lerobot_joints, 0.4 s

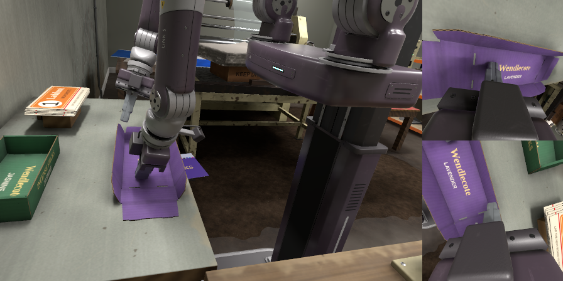R joints 3 46 28 97 -74 -25 -12, 480 -117 75, 28 40 -87, 96 -13 25, 0. L joints -3 55 27 95 -64 -26 69, 442 83 17, 20 -40 -89, -1 -91 41, 0. Torso joints 806. Base. Camera 472 639 357, -28 -87 -41, -96 26 11
{"right_j1.pos": 2.6, "right_j2.pos": 46.0, "right_j3.pos": 27.6, "right_j4.pos": 96.7, "right_j5.pos": -74.2, "right_j6.pos": -25.3, "right_j7.pos": -12.1, "right_grip.pos": 0, "left_j1.pos": -2.7, "left_j2.pos": 55.2, "left_j3.pos": 27.3, "left_j4.pos": 95.4, "left_j5.pos": -64.4, "left_j6.pos": -25.7, "left_j7.pos": 69.4, "left_grip.pos": 0, "t1.pos": 805.6, "forward.pos": 0.0, "left.pos": 0.0, "turn_left.pos": 0.0}

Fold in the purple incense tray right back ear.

{"right_j1.pos": 7.0, "right_j2.pos": 50.1, "right_j3.pos": 21.6, "right_j4.pos": 92.9, "right_j5.pos": -82.0, "right_j6.pos": -22.1, "right_j7.pos": -7.6, "right_grip.pos": 0, "left_j1.pos": -2.9, "left_j2.pos": 55.8, "left_j3.pos": 27.5, "left_j4.pos": 94.7, "left_j5.pos": -63.9, "left_j6.pos": -25.5, "left_j7.pos": 69.1, "left_grip.pos": 0, "t1.pos": 804.9, "forward.pos": 0.0, "left.pos": 0.0, "turn_left.pos": 0.0}
